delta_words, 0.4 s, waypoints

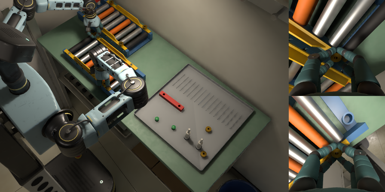R -193 1185 809, 0 100 0, 8 0 -100, 0, tips 19 -7 131, 19 9 132, -19 7 131, -19 -8 132. L -271 1185 1140, 0 100 0, -99 0 13, 0, tips 18 7 131, 19 -8 131, -19 -15 131, -19 9 131. Base. Camera 1264, 0 85 53, 100 0 0

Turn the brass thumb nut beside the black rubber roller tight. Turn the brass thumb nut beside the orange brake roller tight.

R left 1 down 1 away 1 cw 38t499511494i500482491m500483491r500518491 L down 2 away 1 cw 38 open 1t500491496i500511495m500510496r500490496 B500500500
